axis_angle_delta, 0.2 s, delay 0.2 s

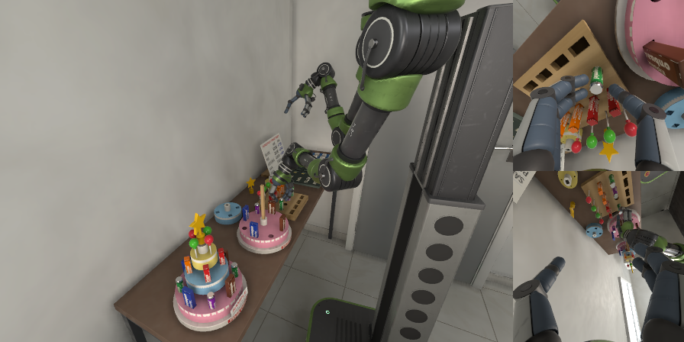R 409 -439 1262, 31 53 -79, -87 50 0, 100, tips 0 -59 146, 12 58 147, -12 58 147. L 418 -175 909, 6 -7 -100, 75 66 0, 29, tips 0 23 145, 12 -22 147, -12 -23 147. Base. Camera 172 773 1514, 32 -85 -42, -94 -34 -5

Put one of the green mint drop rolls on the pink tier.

right position: 0.0 0.0 0.0; gripper: 10.0; thumb: 0.0 -0.1 0.0; index: 0.0 0.0 0.0; middle: 0.0 0.0 0.0
left position: -0.1 0.0 -1.0; rotation: 0.37 0.33 -0.87 0.3; gripper: 2.9; thumb: 0.0 0.1 0.0; index: 0.0 -0.1 0.0; middle: 0.0 0.0 0.0
base: 0.0 0.0 0.0
